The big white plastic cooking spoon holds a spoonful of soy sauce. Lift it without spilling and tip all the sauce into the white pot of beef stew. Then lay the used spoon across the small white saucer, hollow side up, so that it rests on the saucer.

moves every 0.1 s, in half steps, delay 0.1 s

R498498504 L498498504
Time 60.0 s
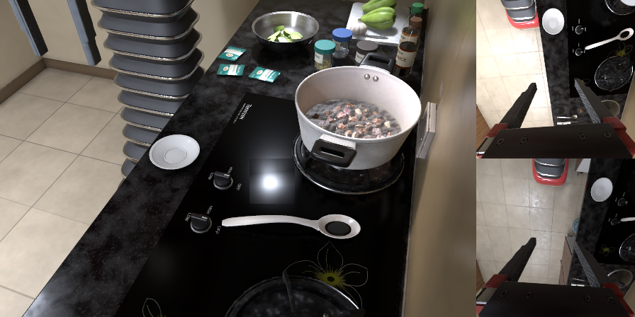C545 R383573403500600501594500466080e362511447 L438574377500600500594500466080e454512423

R498502504 L499502503
R499514503e501514497 L498514504e496516498
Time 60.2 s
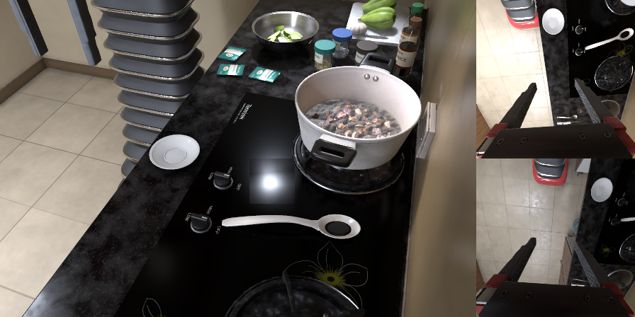C545 R383573403500600500594500466080e362511447 L438574377500600500594500466080e454512423

R498532504e501532497 L499532505e496532498
R499550503e501550497 L499550505e496550498
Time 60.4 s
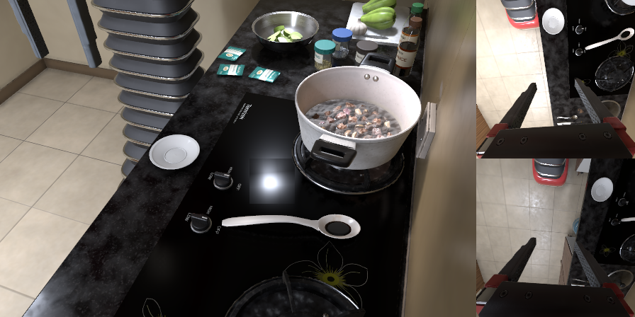C545 R383575403500600500594500466080e362512447 L438576377499600500594500466080e454512423

R498558504e501558497 L501558502e498556497
R499558503e501556497 L499556503e495554496
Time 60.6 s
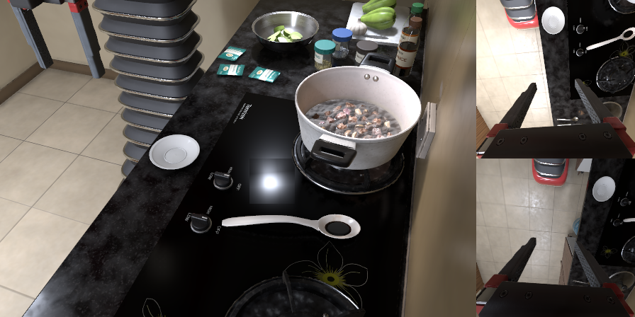C545 R383580403500600500594500466080e362516447 L438581377500600500594500466080e454517423

R499552505e501552497 L499552503e496552498
R499550505e501550497 L499548505e496550498
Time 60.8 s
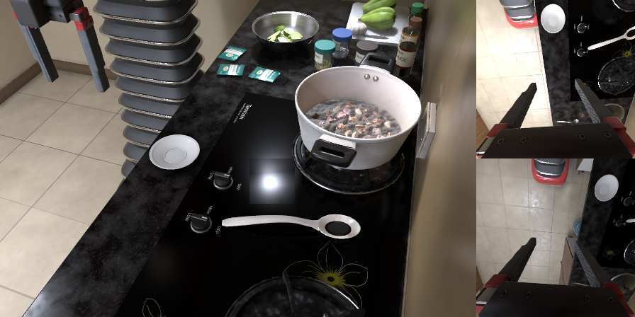C545 R383585402500600500594500466080e362522447 L438586377500600500594500466080e454522423

R499546505e501548497 L500546504e498550497
R499542503e502542496 L499542503e495544496
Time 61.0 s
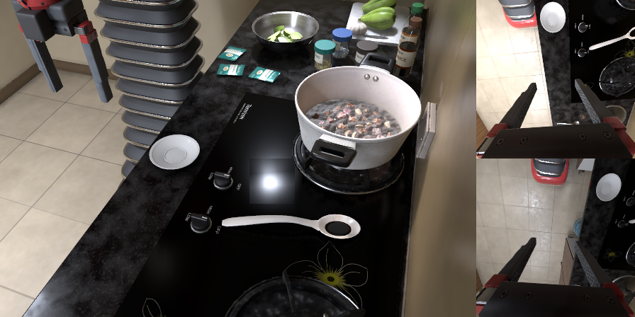C545 R383590403500600500594500466080e362526447 L438591377500600500594500466080e454527423

R499534503e503536498 L499534503e495538496
Le495522496
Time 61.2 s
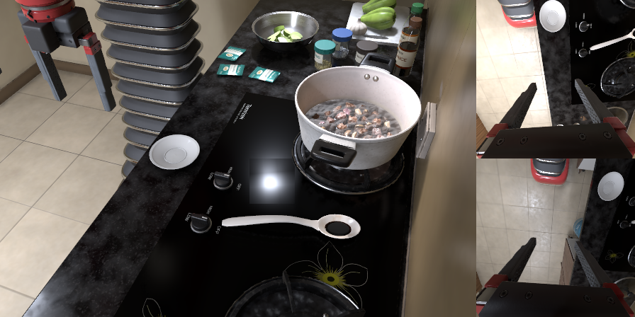C545 R383594403500600500594500466080e362530447 L438595377499600500594500466080e454531423

hold
R498496504
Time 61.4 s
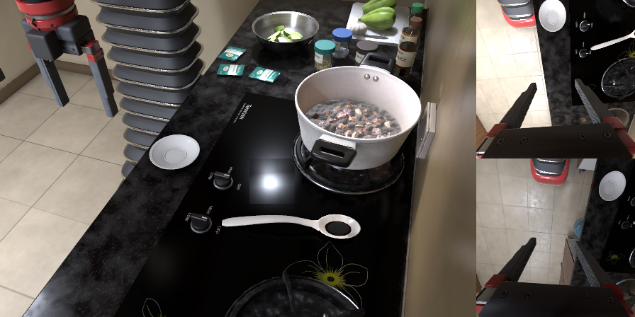C545 R383596402500600501594500466080e362533447 L438596377500600500594500466080e454534423

hold
hold
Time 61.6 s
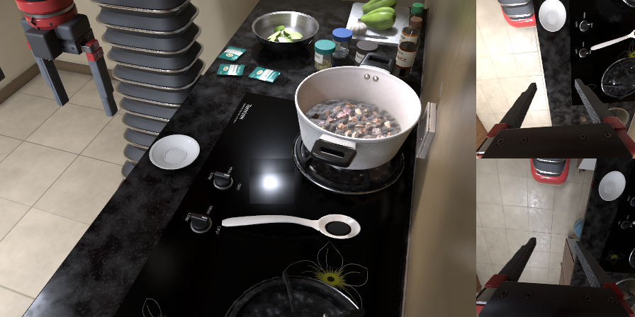C545 R383596403500600500594500466080e362533447 L438596377500600500594500466080e454534423

hold
L506498487495496499500
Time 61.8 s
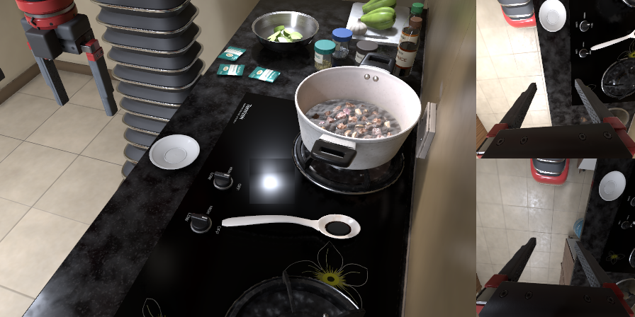C545 R383596403500600500594500466080e362533447 L438596377500600500594500466080e454534423

L514498469488490500496e500510488
Re502498499 L530496444480480498500e505526485
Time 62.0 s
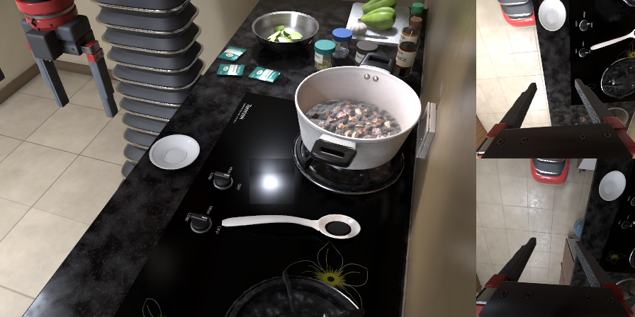C545 R383596403500600500594500466080e362533447 L438596375500600498594500467080e454534423

L544496428474472499494e509526483
Re502496499 L559498418470466496500e513524486
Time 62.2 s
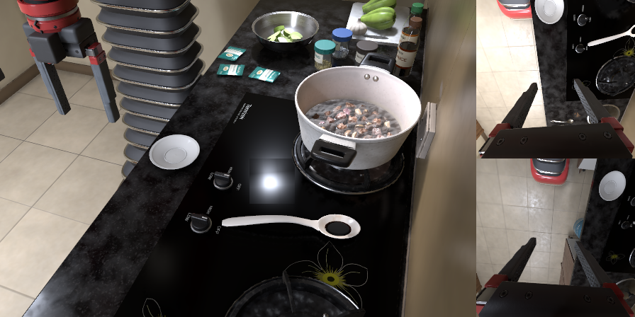C545 R383596403500600500594500466080e362533447 L441596370500600492596498473073e454536422

L564500419470464496500e514526488
L570502425469464495500e513532490
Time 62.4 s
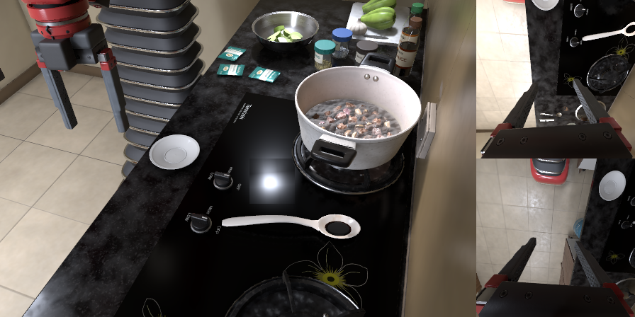C545 R383596402500600500594500466080e362533447 L446596363502599485598495483073e455537421

L574504432471462494496
L578510439474460494500
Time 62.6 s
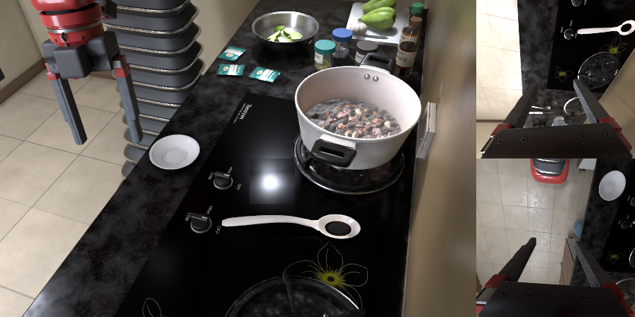C545 R383596402500600500594500466080e362533447 L453597356506597477600493495069e457540420

Re502500496 L582512446474460494497e512538489
Re504500495 L583520457475460493500e510550490
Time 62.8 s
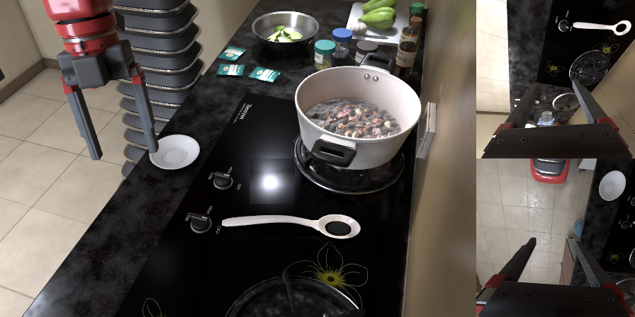C545 R383596403500600500594500466080e362533447 L460598350511595471599491508066e458541419

L582526467477458492500
L585530472479456491500
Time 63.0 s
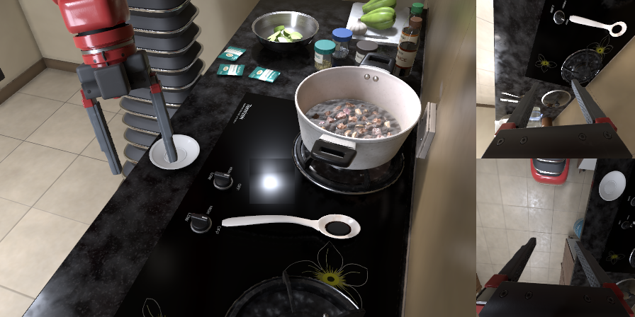C545 R383596403500600501594500466080e362533447 L467600346516593466597491520066e459546418

L585534483482456492496
L583538492482458492500
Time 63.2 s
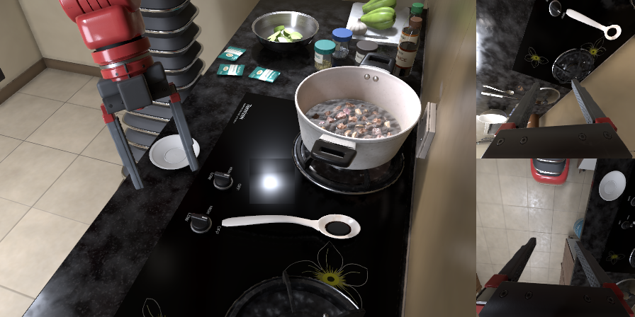C545 R383596403500600500594500466080e362533447 L475603344523590464594490534062e460549418

L582542502483456491500
L578548508485456490500
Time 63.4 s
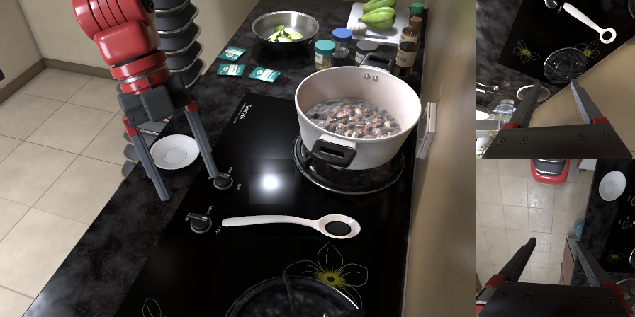C545 R383596403500600500594500466080e362533447 L482607343529588463588490546062e461553418

L573554515487456489495
L568558526489456488500
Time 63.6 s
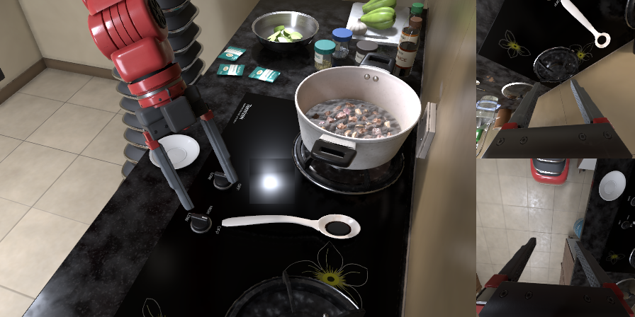C545 R383596403500600500594500466080e362533447 L489611343537586464581490558057e461557418

L563560533489456488500e490564503
L556564542489456488500e487570505
